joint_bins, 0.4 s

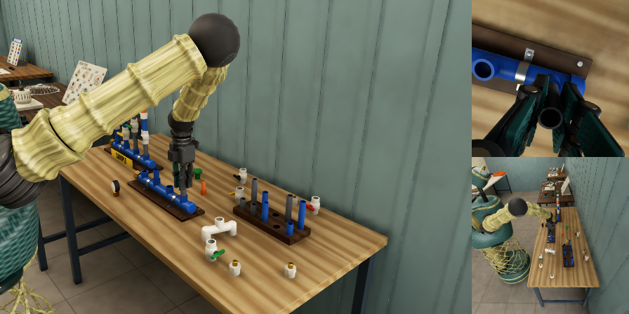R joints 130 32 37 118 -69 -51 73, 649 -153 115, 1 0 -100, -17 -98 0, 16. Torso joints 538. Base. Camera -258 -1084 720, 74 57 -36, 62 -78 3

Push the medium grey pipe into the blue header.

128 128 128 128 128 128 128 83 128 128 128 128
